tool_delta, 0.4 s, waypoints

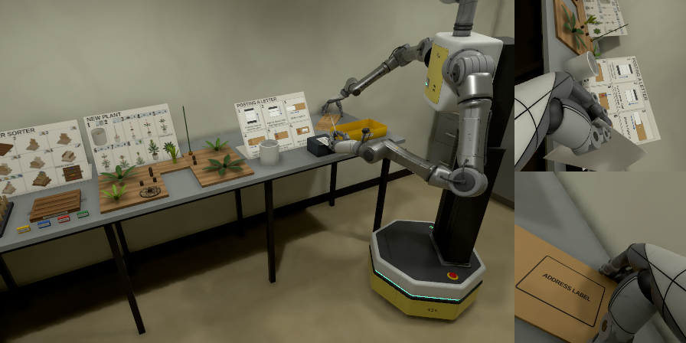R 469 755 2185, -7 99 -10, -91 -2 42, 104, tips 8 -14 131, 26 111 135, 6 113 135, -11 111 130. L 333 586 1434, -1 -13 99, 95 -32 -4, 0, tips 18 -45 133, 25 -59 134, 7 -58 134, -11 -70 130. Base. Camera 1530, -2 47 88, 100 5 0

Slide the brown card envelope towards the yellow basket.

R482488501505501473491t498510502i499492503m500499500r500494501 L500500501t503485494i497510495m499507496r499500500 B500500500
